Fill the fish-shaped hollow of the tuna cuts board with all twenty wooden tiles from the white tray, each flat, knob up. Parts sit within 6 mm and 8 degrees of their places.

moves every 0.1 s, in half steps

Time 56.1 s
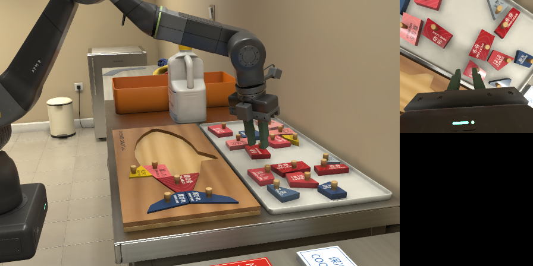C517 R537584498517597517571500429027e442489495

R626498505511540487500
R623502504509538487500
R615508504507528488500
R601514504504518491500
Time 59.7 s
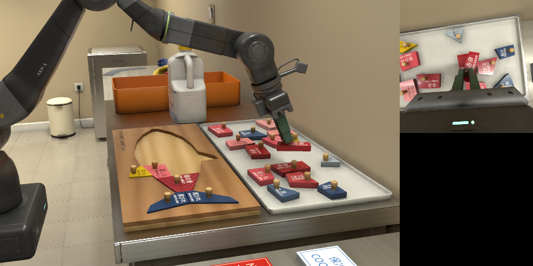C517 R548581499536593505512500401012e442489499

R377502498499570502500
R377500498500570500500
R379500497500572500500
R377500498501572502500
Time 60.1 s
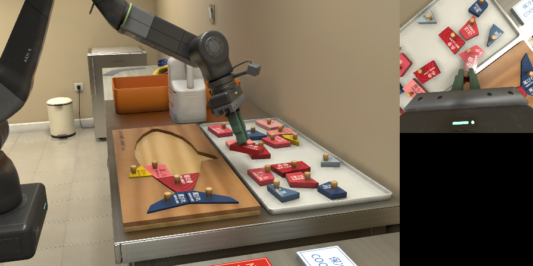C517 R522582498534593485460500408012e425478502

R377500498501572502500
R377502498500568500500
R381506497500560500500
R394518498500542500500
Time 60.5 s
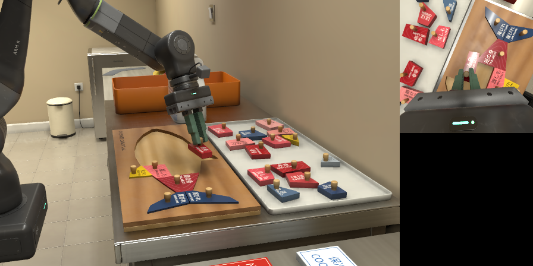C517 R496582498523593471422500438012e412471503

R413530499501524502500
R448538500
R482536501
R496524501
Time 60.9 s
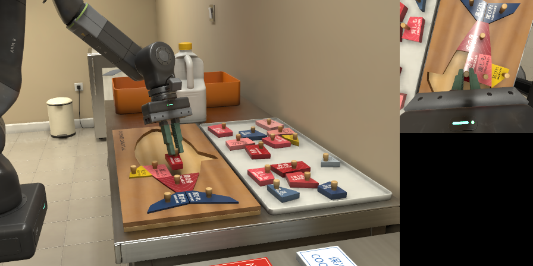C517 R484590498520593469416500446012e409471504

hold
hold
R499498498
hold
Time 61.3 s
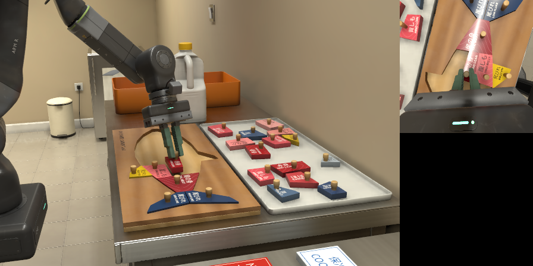C517 R484591498519593469416500446012e410471504

hold
hold
R499500498
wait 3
R500500500
R500502500
R499506498
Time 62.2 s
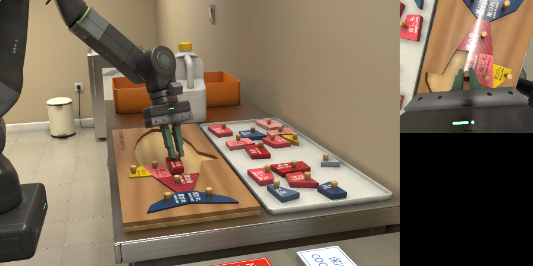C517 R485591498519593469416500446012e410471504

R498508499
R498510499
R498510499
R498508499
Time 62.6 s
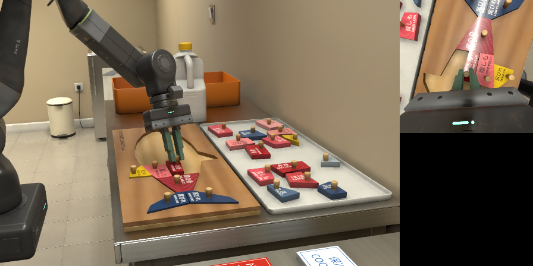C517 R485593498519593469416500446012e412472505

R495508497
R495506495
R497506497
R498504499502500499515
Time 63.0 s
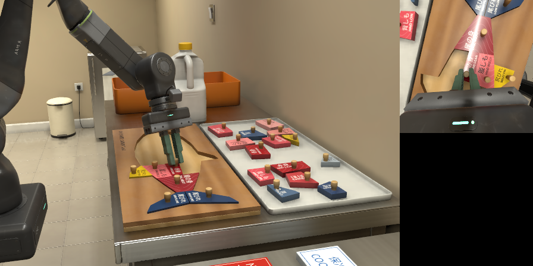C517 R484595497519593469416500446012e413472505

hold
hold
hold
hold
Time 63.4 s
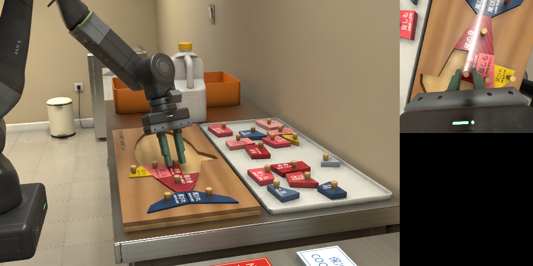C517 R484595497520593470416500446027e413472505

hold
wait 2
R499480498
R502462499
R520452497500498500500
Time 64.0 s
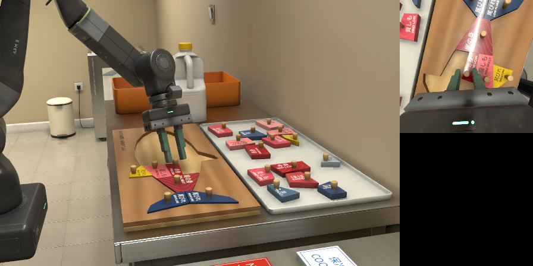C517 R484592497520593470416500446027e410471504

R546454494502488501500
R578466489508468508500
R600482486514448515500
R612494484518434520500
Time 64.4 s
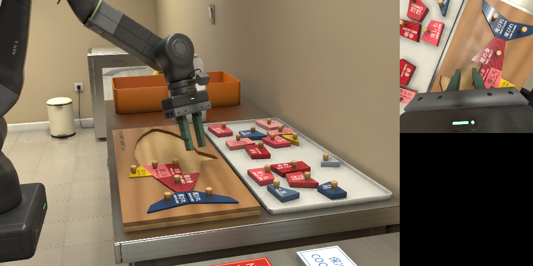C517 R500584495519596480430500429027e415473501

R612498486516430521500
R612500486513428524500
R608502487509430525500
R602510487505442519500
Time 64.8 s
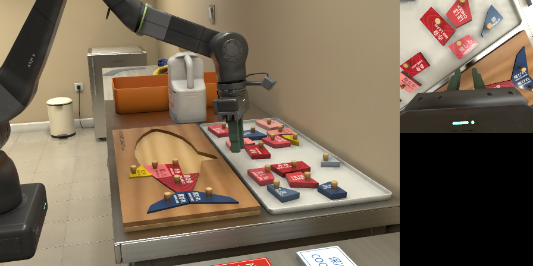C517 R524585492507600498474499403027e437485498

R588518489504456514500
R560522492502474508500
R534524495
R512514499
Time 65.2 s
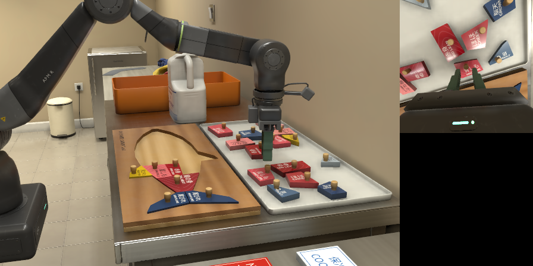C517 R538590490500600500496500400027e452498497

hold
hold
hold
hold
